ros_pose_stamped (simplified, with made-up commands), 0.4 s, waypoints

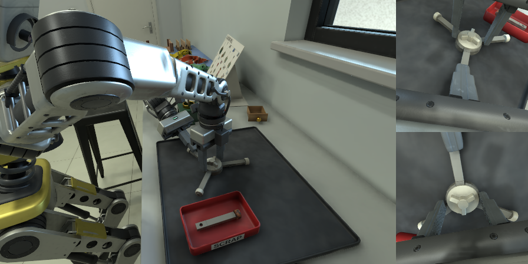R 434 -330 38, 0 0 -100, 98 21 0, 58. L 424 -240 33, 18 -83 -52, -98 -21 0, 0. Base. Camera 179 -692 414, 43 73 -53, 85 -53 -4
right_pose: {position: {x: 0.4335, y: -0.3296, z: 0.0376}, orientation: {x: 0.630, y: 0.777, z: 0.000, w: 0.001}}
right_gripper: {position: 0.0582}
left_pose: {position: {x: 0.4245, y: -0.2402, z: 0.0332}, orientation: {x: 0.679, y: -0.549, z: 0.381, w: 0.305}}
left_gripper: {position: 0.0000}
base: {forward: 0.0000, left: 0.0000, turn_left: 0.000}

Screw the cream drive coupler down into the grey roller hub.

right_pose: {position: {x: 0.4347, y: -0.3304, z: 0.0363}, orientation: {x: 0.197, y: 0.980, z: 0.001, w: 0.001}}
left_pose: {position: {x: 0.4236, y: -0.2395, z: 0.0227}, orientation: {x: 0.685, y: -0.552, z: 0.371, w: 0.299}}
